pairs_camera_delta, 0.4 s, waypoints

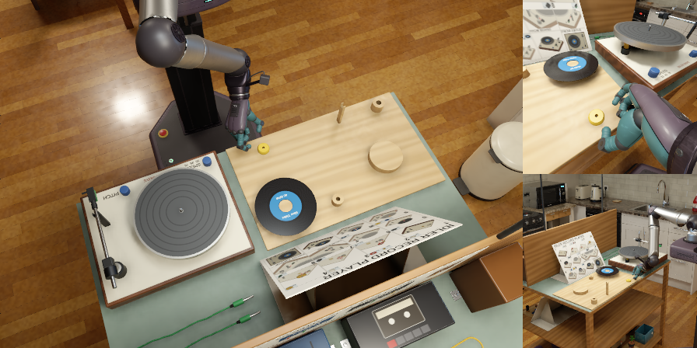R -18 -100 1286, 46 58 67, -47 80 -37, 30, tips 16 16 107, 16 78 108, 6 43 74, -10 40 66, -22 39 59. Base. Camera 1161, 0 -42 -91

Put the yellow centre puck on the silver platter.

position x=+28 y=+28 z=+23 grip=-1 thumb thumb_x=+0 thumb_y=+0 thumb_z=+0 index index_x=+0 index_y=+0 index_z=+0 middle middle_x=+0 middle_y=+0 middle_z=+0 ring ring_x=+0 ring_y=+0 ring_z=+0 little little_x=+0 little_y=+0 little_z=+0 | base forward=+0 left=+0 turn_left=+0.0
